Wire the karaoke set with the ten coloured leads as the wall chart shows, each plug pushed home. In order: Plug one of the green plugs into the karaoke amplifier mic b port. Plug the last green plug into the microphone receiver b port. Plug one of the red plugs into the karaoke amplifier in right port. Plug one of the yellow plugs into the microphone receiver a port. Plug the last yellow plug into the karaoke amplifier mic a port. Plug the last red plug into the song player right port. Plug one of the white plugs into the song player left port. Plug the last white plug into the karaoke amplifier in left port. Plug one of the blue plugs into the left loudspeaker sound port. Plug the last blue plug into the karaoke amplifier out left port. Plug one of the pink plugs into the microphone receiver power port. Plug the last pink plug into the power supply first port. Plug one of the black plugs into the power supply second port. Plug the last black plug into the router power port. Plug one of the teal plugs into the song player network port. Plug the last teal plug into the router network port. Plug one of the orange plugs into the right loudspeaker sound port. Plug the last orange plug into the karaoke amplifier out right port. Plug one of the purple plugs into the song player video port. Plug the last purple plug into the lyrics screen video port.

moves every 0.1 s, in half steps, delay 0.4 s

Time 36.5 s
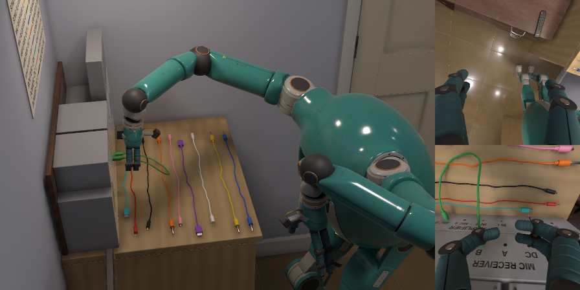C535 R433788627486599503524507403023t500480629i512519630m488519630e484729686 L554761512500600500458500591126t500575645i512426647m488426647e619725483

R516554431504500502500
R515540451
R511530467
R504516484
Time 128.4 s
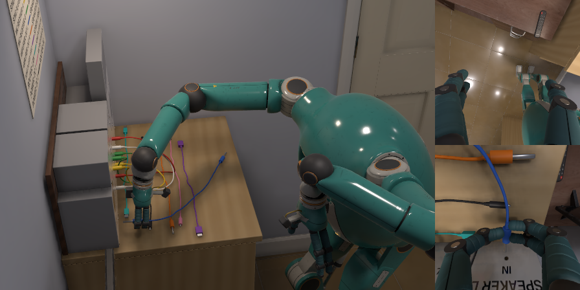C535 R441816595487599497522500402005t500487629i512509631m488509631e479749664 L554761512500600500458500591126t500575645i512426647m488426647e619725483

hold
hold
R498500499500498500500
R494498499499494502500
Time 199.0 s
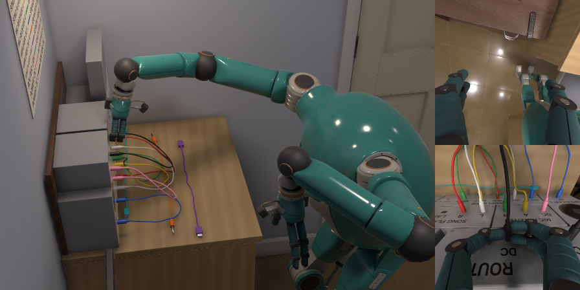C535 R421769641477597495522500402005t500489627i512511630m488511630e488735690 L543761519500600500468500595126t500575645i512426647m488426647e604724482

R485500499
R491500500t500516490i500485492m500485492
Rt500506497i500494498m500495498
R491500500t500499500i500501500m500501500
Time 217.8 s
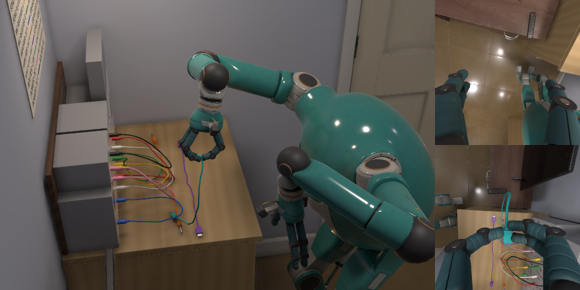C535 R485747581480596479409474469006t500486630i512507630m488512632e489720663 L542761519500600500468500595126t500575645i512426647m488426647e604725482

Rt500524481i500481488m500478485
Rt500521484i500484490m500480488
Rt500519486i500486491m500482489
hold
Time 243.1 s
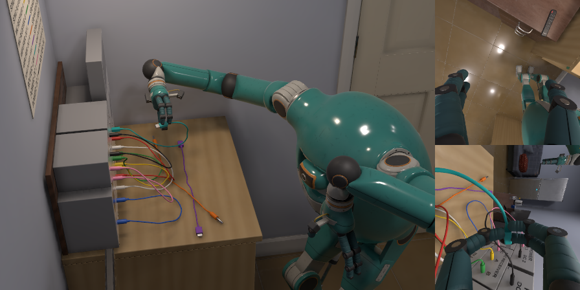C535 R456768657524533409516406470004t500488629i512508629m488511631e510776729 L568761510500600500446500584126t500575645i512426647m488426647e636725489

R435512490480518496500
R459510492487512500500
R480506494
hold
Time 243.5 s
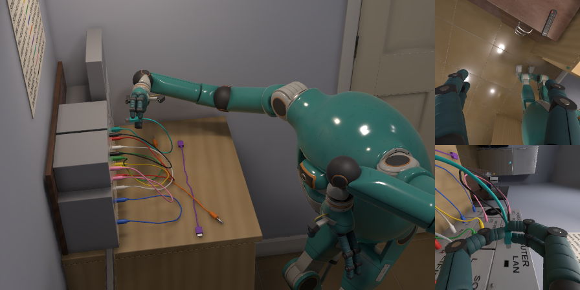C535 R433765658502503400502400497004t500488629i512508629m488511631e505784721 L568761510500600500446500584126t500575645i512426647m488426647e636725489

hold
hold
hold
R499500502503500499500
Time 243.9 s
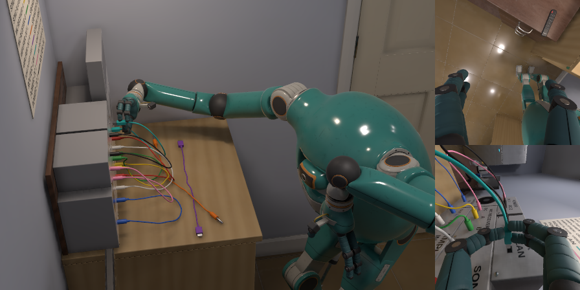C535 R425766656495494400501400506004t500488629i512508629m488511631e501788715 L568761510500600500446500584126t500575645i512426647m488426647e636725489

R496498500507498499500
R489498499509498500500
R488498498509498500500
R489498499507498499500
R490498497
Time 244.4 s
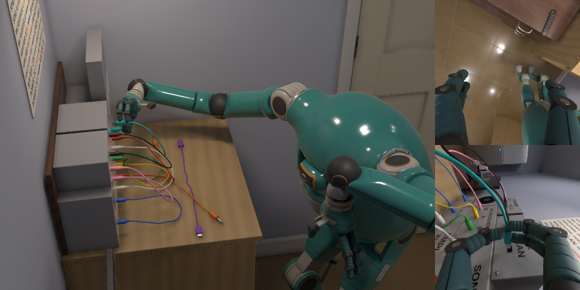C535 R425767656495496400501400504004t500488629i512508629m488511631e501788715 L568761510500600500446500584126t500575645i512426647m488426647e636725489

R490500497
R490502497
R490502497
R488502498
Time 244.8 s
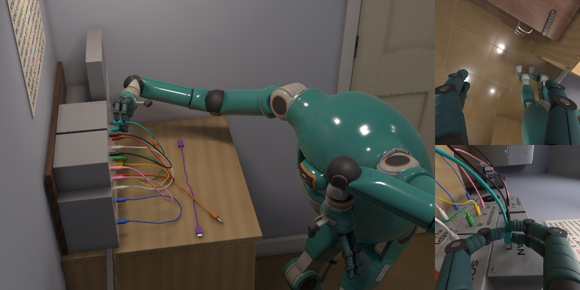C535 R423766656497501400501400499004t500488629i512508629m488511631e498784714 L568761510500600500446500584126t500575645i512426647m488426647e636725489

R486502497
R484502496
R484502496
R481502497
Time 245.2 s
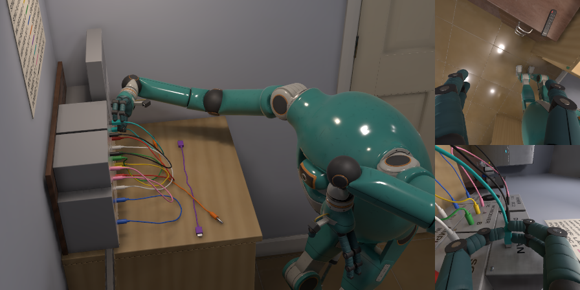C535 R422766656497501400501400499005t500488629i512508629m488511631e496783713 L568761510500600500446500584126t500575645i512426647m488426647e636725489

R478502495
R479502493
R479502493
hold
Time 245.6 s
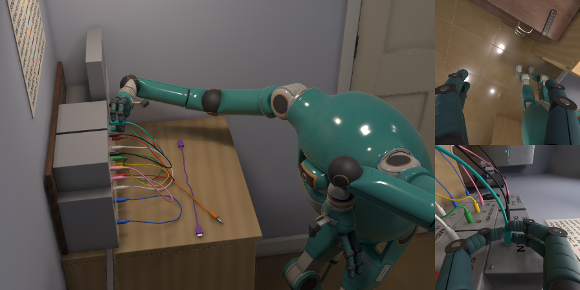C535 R420766655497501400501400499005t500488629i512508629m488511631e495782711 L568761510500600500447500584126t500575645i512426647m488426647e636725489

hold
R487502495t500523482i500482489e497490501
R490502497t500520485i500485491m500481488
R493502496t500509494i500495497m500492495
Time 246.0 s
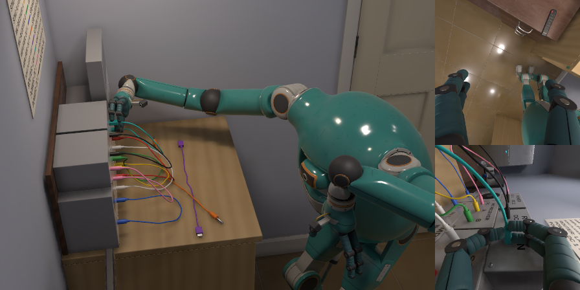C535 R419766655497501400501400498005t500488629i512508629m488511631e493781710 L569761510500600500447500585126t500575645i512426647m488426647e636725489

R492502498t500498500i500505501m500502499
R494500511504500500500t500495501i500508502m500505500
R499498524509500500500t500494501i500508502m500505500
R503496529523500503500t500495501i500507502
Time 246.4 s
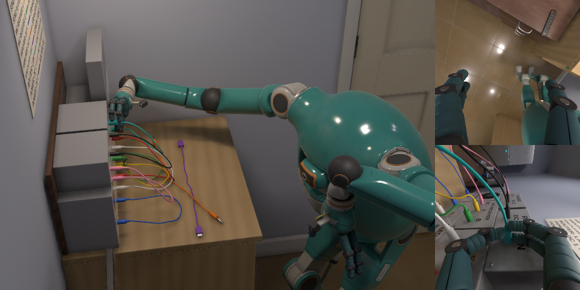C535 R419766655497501400501400499005t500488629i512508629m488511631e494780711 L568761510500600500446500584126t500575645i512426647m488426647e636724489

R508490523539498507500m500503500
R511482517552498509500t500495500i500505500m500505500
R510478515558500510500m500504500
R510476512559500508500
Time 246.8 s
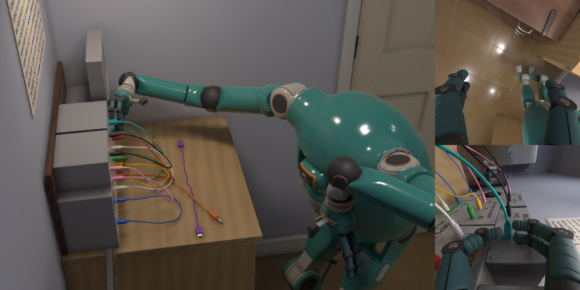C535 R419766658497507400502400493016t500483629i512516630m488516631e494779712 L568761510500600500446500584126t500575645i512426647m488426647e636724489

R511472510559500508500
R511472508561498509500e505406507
R512472507561498509500e501408498
R512472507560500511500e500426491 Le500500500
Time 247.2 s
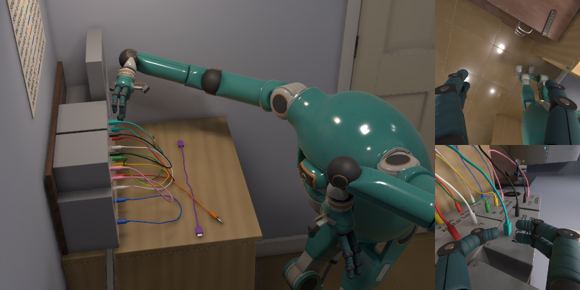C535 R421764663495544410509411456025t500478629i512521631m488520631e495765718 L568761510500600500446500584126t500575645i512426647m488426647e636724489

R512474507558500510500
R512486507559500508500
R510480507559500508500
R510488507559500508500
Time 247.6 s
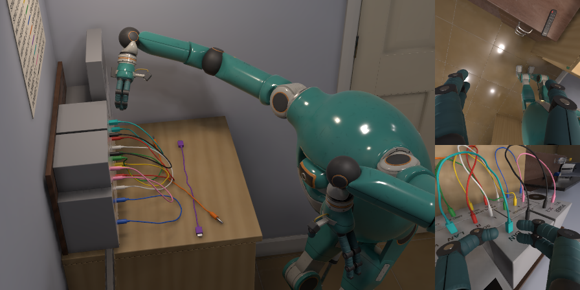C535 R424758665490578438515440422026t500478629i512521631m488521631e495746719 L568760510500600500446500584126t500575645i512426647m488426647e636724489

R509490505561500509500e476486465
R508494506561502509500e481478467
R508500511555510511500e492474480
R510516532536526510500e509478505
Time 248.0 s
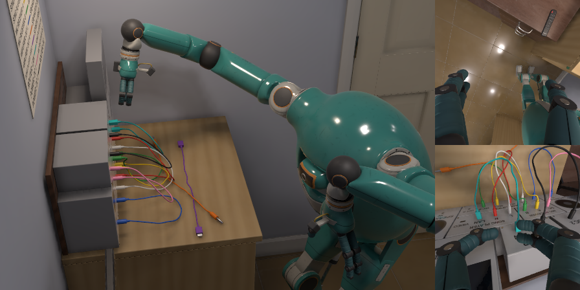C535 R426756669483596478518481403026t500478629i512521631m488521631e492738714 L568761510500600500446500584126t500575645i512426647m488426647e636725489

R509532555515544510500e527484530
R507554572502554513500
R507564576495556513500
R512572572491558513500
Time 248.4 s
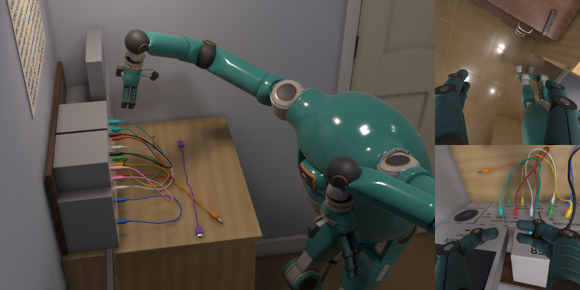C535 R427755672475595520511523403026t500478629i512521631m488521631e489734708 L568761510500600500446500584126t500575645i512426647m488426647e636725489

R516572563486556513500
R524574553480556512500
R530576545475554509500
R532576542474554507500
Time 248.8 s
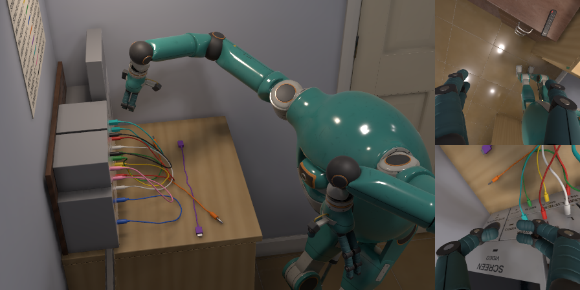C535 R429767688478592531471524408026t500478629i512521631m488521631e496730716 L568761510500600500446500584126t500575645i512426647m488426647e636724489

R533578540475554505500
R532580537474554502500
R528582533477552501500
R521580525483546502500
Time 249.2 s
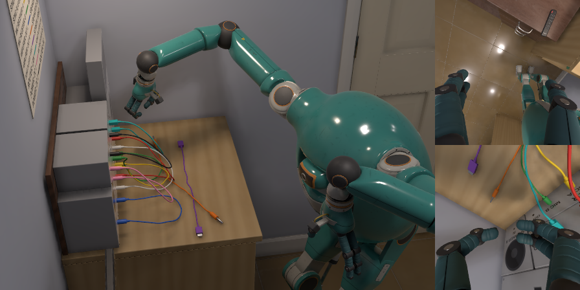C535 R435784699483595526433508426026t500478629i512521631m488521631e507723723 L568761510500600500446500584126t500575645i512426647m488426647e636725489

R513574514490534502500
R506562506497518501500
R502548501
R500526500500500500500
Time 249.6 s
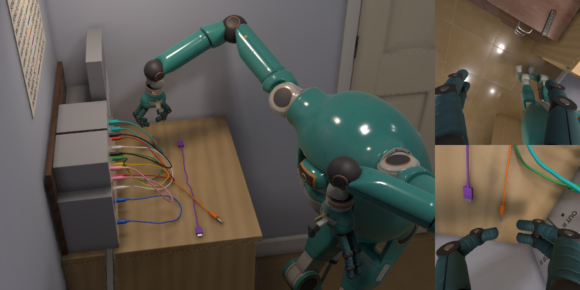C535 R441802706489598515409496458026t500478629i512521631m488521631e512719725 L568761510500600500446500584126t500575645i512426647m488426647e636725489

hold
R500500500
hold
hold
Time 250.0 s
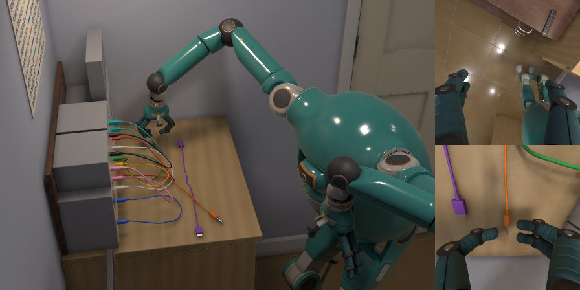C535 R443814707490599513405495469026t500478629i512521631m488521631e510722725 L568761510500600500446500584126t500575645i512426647m488426647e636725489

R500516500500504500500
R500532500500506500500
R498544499500506500500
R498546499500506500500t500506500i500496500m500496500
R501538498i500495500m500495500
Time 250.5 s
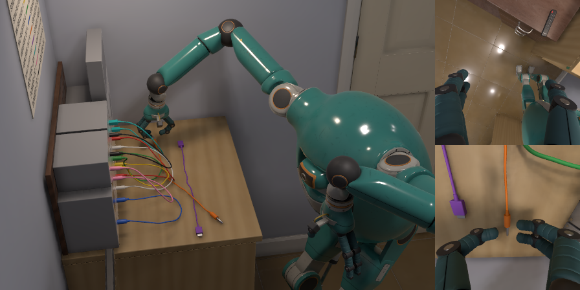C535 R443815707490599513405495470026t500478629i512521631m488521631e509722724 L568761510500600500446500584126t500575645i512426647m488426647e636725489

R500526500t500505500i500495500m500495500
R500514500t500503500i500495500m500495500
Ri500496501m500495500
Rt500502501i500496501m500495500
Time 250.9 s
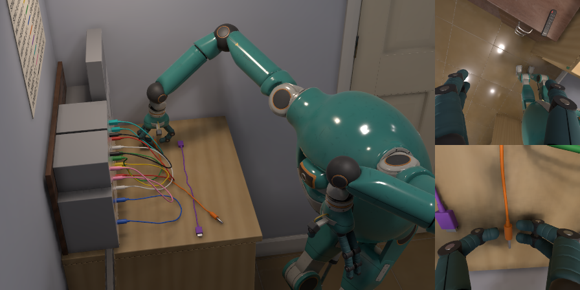C535 R443824707491599514404495474022t500480629i512520631m488519631e506726724 L568761510500600500446500584126t500575645i512426647m488426647e636725489

Rt500502501i500496501m500495500
Rt500498501i500496501m500500499
Ri500496501m500501500
Ri500496501
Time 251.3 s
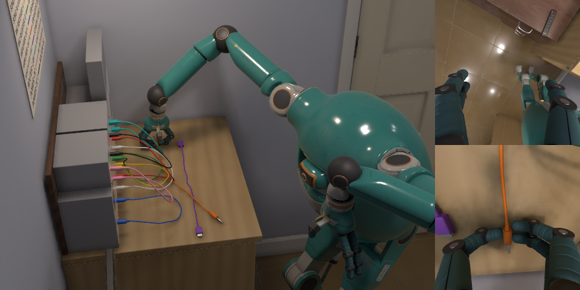C535 R442825707491599514404494474012t500484629i512514630m488514631e505728724 L568761510500600500446500584126t500575645i512426647m488426647e636724489

Ri500496501
Rt500504499i500499500m500496498
Rt500513493i500492496m500489494
Rt500521486i500486491m500483489
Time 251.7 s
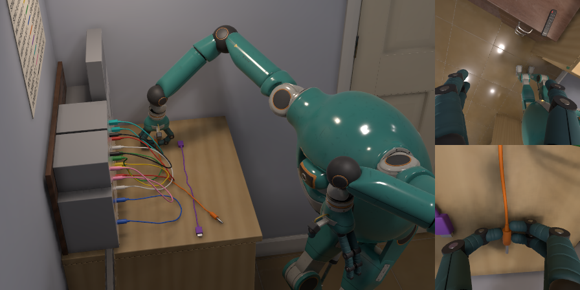C535 R442825707491599514404494474010t500484628i512510629m488513631e505728724 L568761510500600500446500584126t500575645i512426647m488426647e636725489

Rt500522484i500483489m500481487
R502504501t500521485m500481488
R502502501
Rt500521485i500482490m500480488
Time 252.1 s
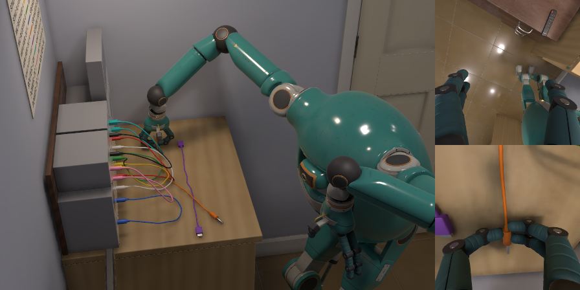C535 R442826707491599513404495474006t500487627i512508628m488511630e505728724 L568761510500600500446500584126t500575645i512426647m488426647e636725489

R502504501
hold
hold
R502486501
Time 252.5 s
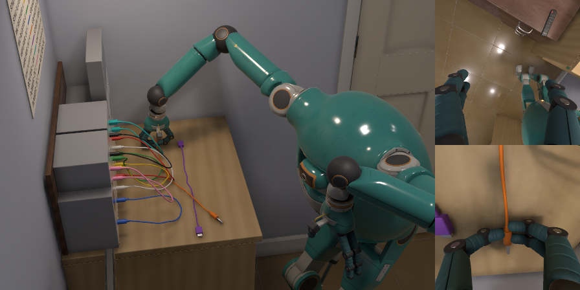C535 R442826707491599514404495474005t500488627i512508628m488511630e505728724 L568761510500600500446500584126t500575645i512426647m488426647e636725489

R500466500501494498500
R495452502502480496500t500521485m500480488
R494452506503462495500t500518488i500484491m500482490
R489456512504450493500t500516489i500486492m500484491
R483458516505444491500t500517489
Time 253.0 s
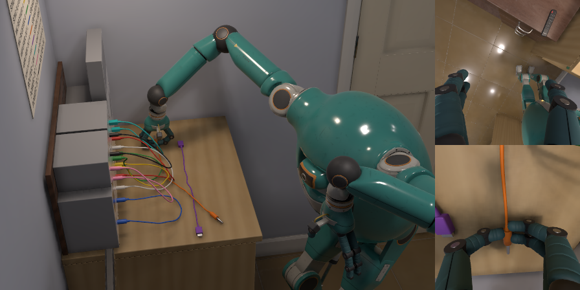C535 R443825707491599514404495474005t500488628i512508629m488511630e506727724 L568761510500600500446500584126t500575645i512426647m488426647e636725489

R478464520506442489500
R473474524507442490500
R471488525509442491500t500519487i500484490m500482489
R469498524510440494500t500517489i500486492m500484491
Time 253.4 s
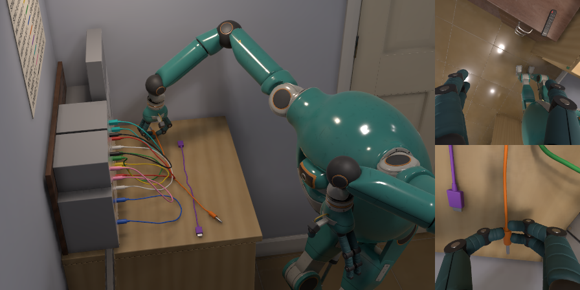C535 R441815708491599513413499451005t500487628i512508630m488511631e508723724 L568761510500600500446500584126t500575645i512426647m488426647e636724489

R466506525510440494500
R465514522510440494500
R464518522511440497500
R465520520512442499500
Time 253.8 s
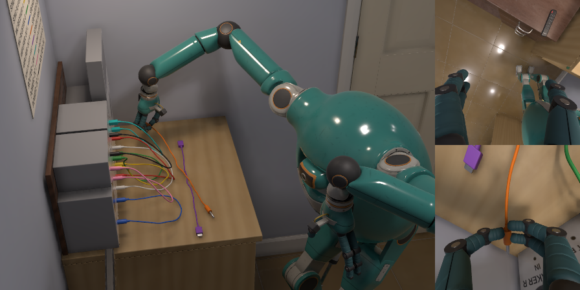C535 R436809713492599514442507419005t500488629i512508630m488511631e507725724 L568761510500600500446500584126t500575645i512426647m488426647e636724489

R466520518510448498500
R467518514510456498500
R475514509507468499500
R481510506504478500500
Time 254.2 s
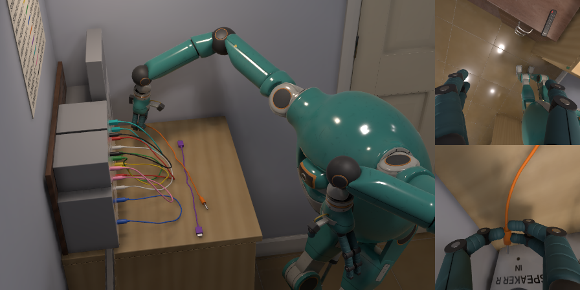C535 R428812718489598516483514402005t500487629i512508630m488511631e503729723 L568761510500600500446500584126t500575645i512426647m488426647e636725489

R489504503502488501500
hold
hold
hold
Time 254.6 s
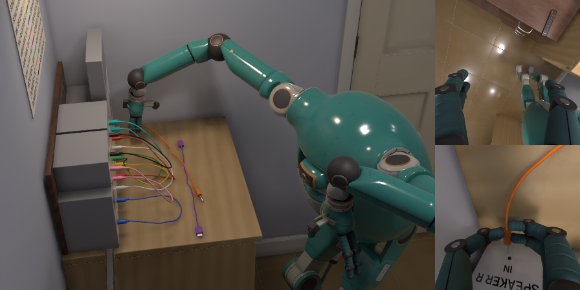C535 R421815721484597517516520403005t500487629i512508630m488511631e500734721 L568761510500600500446500584126t500575645i512426647m488426647e636725489

hold
R498500499
R494500499
R490500497
R491502495500502500500
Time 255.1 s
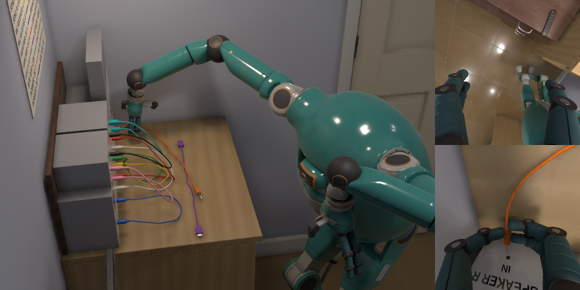C535 R419816721483597517521521404005t500487629i512508630m488511631e499735721 L568761510500600500446500584126t500575645i512426647m488426647e636725489

R493502496
R491500500
R491500500
R490500497
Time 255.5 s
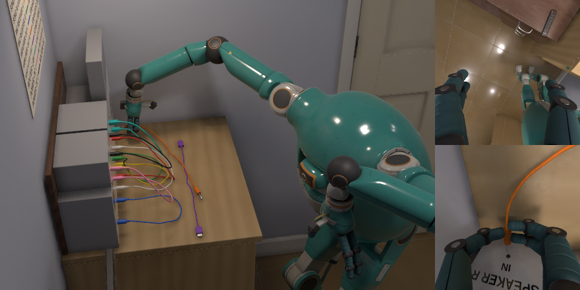C535 R418816721483597517521521404005t500487629i512508630m488511631e498736720 L568761510500600500446500584126t500575645i512426647m488426647e636725489

R489500499
R489500499
R489500499
R488500496
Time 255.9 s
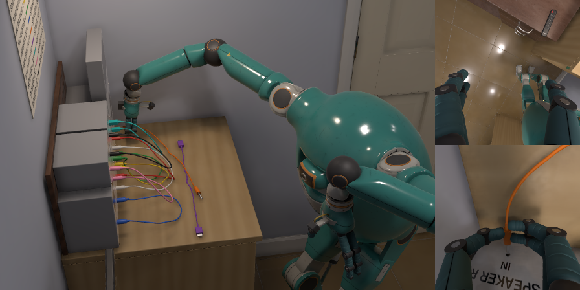C535 R416816721483597517520521404005t500487629i512508630m488511631e497738719 L568761510500600500446500584126t500575645i512426647m488426647e636725489

R489500499
R489500499
R488500498t500518487i500484490m500483489
R486500497t500520485i500483489m500481488
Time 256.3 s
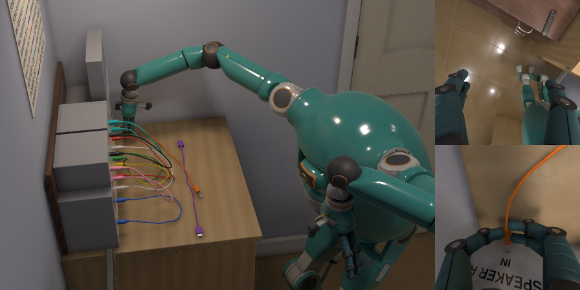C535 R414816720483597517520521404005t500487629i512508630m488511631e495740718 L568761510500600500446500584126t500575645i512426647m488426647e636725489

R484500496t500522483i500481487m500479486
R484502496t500523482i500480487e489504487 Le500500500
R484502496m500478486
R480502496501500503500
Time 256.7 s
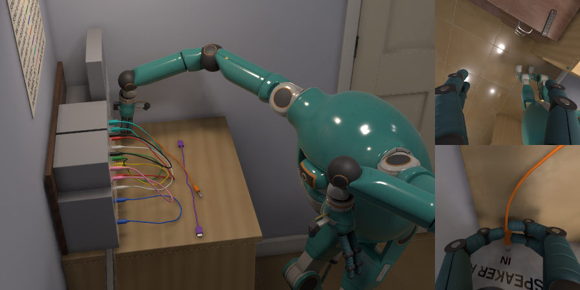C535 R412816720484597518520521404005t500488629i512508630m488511631e494742717 L568761510500600500447500584126t500575645i512426647m488426647e636725489

R479502498
R475502496
R473502495
R473504495
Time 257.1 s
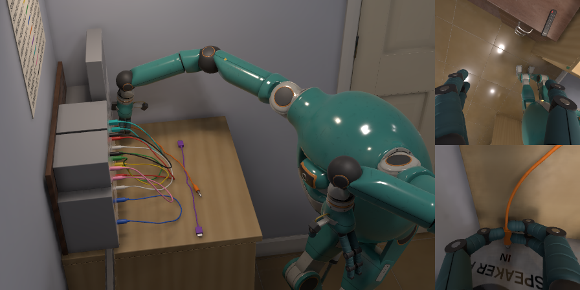C535 R411816720484597518520521404004t500488629i512508630m488511631e492742715 L568761510500600500447500584126t500575645i512426647m488426647e636724489

R480502496
hold
hold
hold
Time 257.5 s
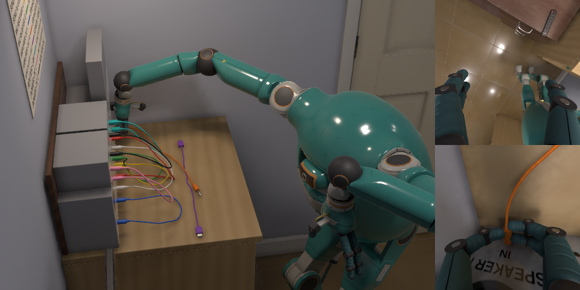C535 R408816719483597518520521404004t500488629i512508630m488511631e491744714 L568761510500600500446500584126t500575645i512426647m488426647e636725489

R483504498
hold
hold
hold
R488504498t500517488i500486491m500484490
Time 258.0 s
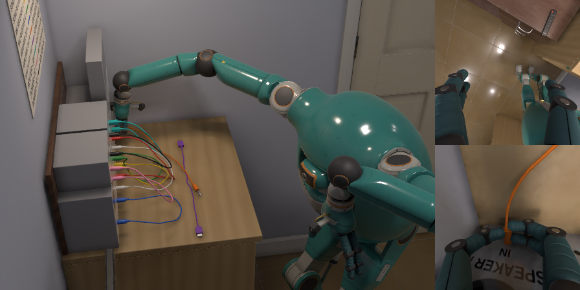C535 R408816719483597518520521404004t500488629i512508630m488511631e490745713 L568761510500600500446500584126t500575645i512426647m488426647e636725489

R492504498t500505496i500499497m500496496
Rt500495500i500508500m500505499
R494500499t500494501i500509501m500506500
R503484495t500494502i500509501m500506500
R518468491498498499500t500496501i500505501m500503500
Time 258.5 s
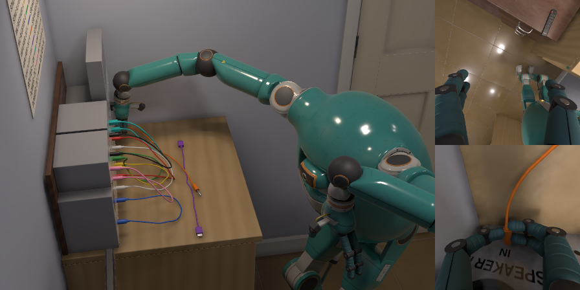C535 R408816719483597518520522404005t500488629i512508630m488511631e490745713 L568761510500600500446500584126t500575645i512426647m488426647e636725489

R547468484498488499500t500499500i500501500
R575482474496474498500t500497500i500502500m500503500
R600490465494462499500t500497500i500503500m500504500
R613494458492454498500m500503500
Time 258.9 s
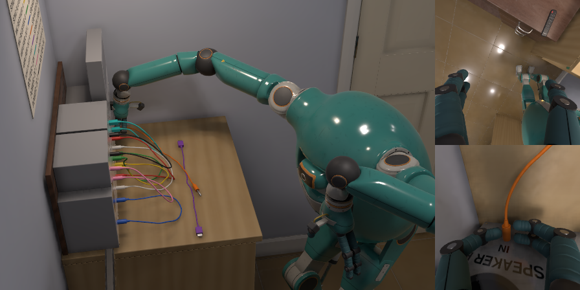C535 R408814718483597518520521404018t500482630i512517631m488517631e491744713 L568761510501600500446500584126t500575645i512426647m488426647e636725489

R618496456491448495500
R616498455492444494500e575436517
R616500453492442494500e571448515
R613500449493442492500e566458512
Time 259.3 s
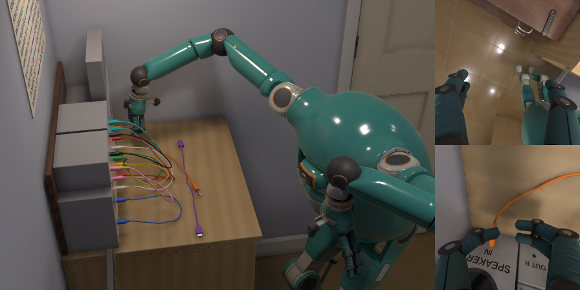C535 R426810712480597511540519410024t500479629i512520631m488520631e503730722 L568761510500600500446500584126t500575645i512426647m488426647e636725489

R608500446493440492500
R603502437494440490500
R595502428496440491500
R585504416496442491500
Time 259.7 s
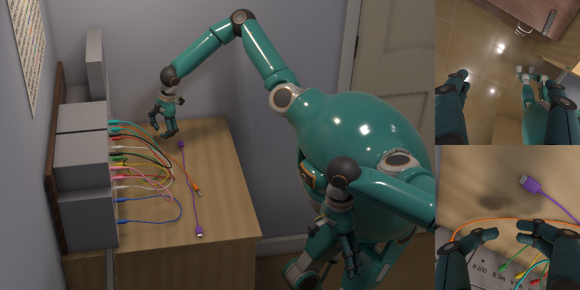C535 R451810702481598498573512433026t500478629i512521631m488521631e519714727 L568761510500600500446500584126t500575645i512426647m488426647e636725489

R568506400496442491500
R550508388498444490500
R527510381498446490500
R511510377498450490500
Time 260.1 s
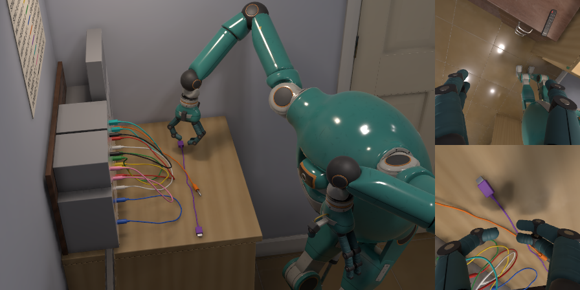C535 R473810688491599488596505472026t500478629i512521631m488521631e529709728 L568761510500600500446500584126t500575645i512426647m488426647e636725489

R498510388499458493500
R494510404500468496500
R492512430500478496500
R496512452499484497500
